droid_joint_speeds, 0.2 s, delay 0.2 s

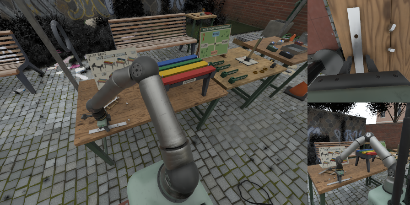R joints 1 46 44 106 -44 47 -18, 469 267 12, 0 -1 -100, 100 -9 0, 40. Torso joints 390. Camera 5 121 680, 62 -25 -75, -37 -93 0

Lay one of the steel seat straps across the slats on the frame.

[0.11, -0.12, 0.08, 0.01, 0.12, 0.09, -0.05, 1.00, 0.001]
